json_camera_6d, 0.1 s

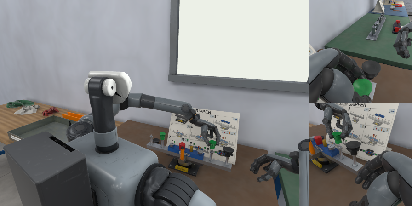R 415 285 673, -60 73 32, 11 -32 94, 33, tips 16 22 123, 26 71 125, 6 71 124, -13 40 66. L 294 202 850, 11 94 -32, -99 7 -14, 23, tips 16 -26 123, 25 -67 125, 6 -65 124, -14 -43 56. Base. Camera 648, -1 -95 -31
{"right": {"position": [0.415, 0.285, 0.673], "rotation": [-0.793, -0.600, -0.110, 0.110, -0.319, 0.941], "gripper": 0.033, "thumb": [0.016, 0.022, 0.123], "index": [0.026, 0.071, 0.125], "middle": [0.006, 0.071, 0.124], "ring": [-0.013, 0.040, 0.066]}, "left": {"position": [0.294, 0.202, 0.850], "rotation": [0.110, -0.329, -0.938, -0.988, 0.071, -0.141], "gripper": 0.023, "thumb": [0.016, -0.026, 0.123], "index": [0.025, -0.067, 0.125], "middle": [0.006, -0.065, 0.124], "ring": [-0.014, -0.043, 0.056]}, "base": [0.000, 0.000, 0.000]}

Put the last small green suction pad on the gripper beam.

{"right": {"position": [0.415, 0.285, 0.673], "rotation": [-0.793, -0.600, -0.110, 0.110, -0.318, 0.942], "gripper": 0.033, "thumb": [0.017, 0.022, 0.123], "index": [0.026, 0.071, 0.125], "middle": [0.006, 0.071, 0.124], "ring": [-0.013, 0.041, 0.066]}, "left": {"position": [0.294, 0.206, 0.851], "rotation": [0.110, -0.328, -0.938, -0.987, 0.072, -0.141], "gripper": 0.009, "thumb": [0.021, -0.058, 0.111], "index": [0.023, -0.048, 0.119], "middle": [0.006, -0.051, 0.118], "ring": [-0.013, -0.043, 0.056]}, "base": [0.000, 0.000, -0.001]}
